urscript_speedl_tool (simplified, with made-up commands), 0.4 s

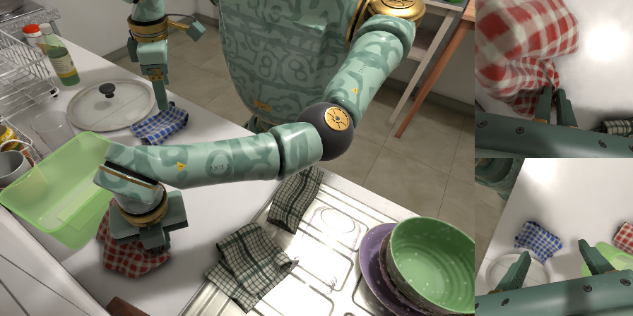R -150 358 507, 1 100 0, 16 0 -99, 80. L -131 498 229, 0 100 0, 95 0 31, 10. Base. Camera 810, 2 75 66, 100 -2 0

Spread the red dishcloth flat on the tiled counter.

right: speedl(in_tool([0.000, 0.000, 0.000, 0.00, 0.00, 0.00]), a=5)
right: rq_move(69)
left: speedl(in_tool([0.000, -0.010, 0.000, -0.01, -0.02, 0.00]), a=5)
left: rq_move(244)
set_base([0.000, 0.000, 0.000])
